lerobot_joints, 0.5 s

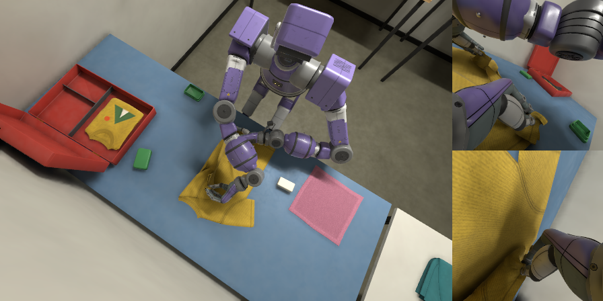R joints 101 -11 -95 52 19 -94 12, 624 3 849, 21 -90 -38, 86 35 -37, 0, tips 16 36 124, 21 50 126, 8 50 125, -12 47 122. L joints 52 48 -71 129 8 -16 101, 319 -73 849, -23 -89 -39, -96 28 -7, 0, tips 15 -35 125, 22 -50 126, 2 -50 125, -12 -47 122. Torso joints 380. Base. Camera 777 87 1899, -31 -11 -94, -53 84 8
{"right_j1.pos": 101.1, "right_j2.pos": -10.7, "right_j3.pos": -94.8, "right_j4.pos": 52.5, "right_j5.pos": 19.3, "right_j6.pos": -93.6, "right_j7.pos": 12.1, "right_grip.pos": 0, "right_thumb_x.pos": 15.7, "right_thumb_y.pos": 36.1, "right_thumb_z.pos": 124.5, "right_index_x.pos": 21.5, "right_index_y.pos": 50.2, "right_index_z.pos": 125.6, "right_middle_x.pos": 8.4, "right_middle_y.pos": 50.2, "right_middle_z.pos": 125.1, "right_ring_x.pos": -12.4, "right_ring_y.pos": 46.6, "right_ring_z.pos": 122.0, "left_j1.pos": 51.8, "left_j2.pos": 47.9, "left_j3.pos": -70.8, "left_j4.pos": 129.1, "left_j5.pos": 7.7, "left_j6.pos": -16.4, "left_j7.pos": 101.2, "left_grip.pos": 0, "left_thumb_x.pos": 15.1, "left_thumb_y.pos": -35.5, "left_thumb_z.pos": 124.8, "left_index_x.pos": 21.5, "left_index_y.pos": -50.3, "left_index_z.pos": 125.7, "left_middle_x.pos": 1.6, "left_middle_y.pos": -49.9, "left_middle_z.pos": 125.4, "left_ring_x.pos": -12.3, "left_ring_y.pos": -46.8, "left_ring_z.pos": 121.8, "t1.pos": 380.4, "forward.pos": 0.0, "left.pos": 0.0, "turn_left.pos": 0.0}

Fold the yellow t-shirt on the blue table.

{"right_j1.pos": 100.6, "right_j2.pos": -14.2, "right_j3.pos": -97.7, "right_j4.pos": 46.0, "right_j5.pos": 17.0, "right_j6.pos": -95.1, "right_j7.pos": 8.0, "right_grip.pos": 0, "right_thumb_x.pos": 20.4, "right_thumb_y.pos": 75.0, "right_thumb_z.pos": 103.1, "right_index_x.pos": 18.2, "right_index_y.pos": 26.4, "right_index_z.pos": 113.3, "right_middle_x.pos": 5.2, "right_middle_y.pos": 39.5, "right_middle_z.pos": 118.8, "right_ring_x.pos": -12.4, "right_ring_y.pos": 46.6, "right_ring_z.pos": 122.0, "left_j1.pos": 41.4, "left_j2.pos": 44.5, "left_j3.pos": -63.1, "left_j4.pos": 127.6, "left_j5.pos": 4.2, "left_j6.pos": -12.5, "left_j7.pos": 104.0, "left_grip.pos": 0, "left_thumb_x.pos": 20.9, "left_thumb_y.pos": -76.4, "left_thumb_z.pos": 103.0, "left_index_x.pos": 18.2, "left_index_y.pos": -25.7, "left_index_z.pos": 113.3, "left_middle_x.pos": 5.4, "left_middle_y.pos": -38.3, "left_middle_z.pos": 118.9, "left_ring_x.pos": -12.4, "left_ring_y.pos": -47.5, "left_ring_z.pos": 121.9, "t1.pos": 380.1, "forward.pos": -0.1, "left.pos": -0.1, "turn_left.pos": 0.0}
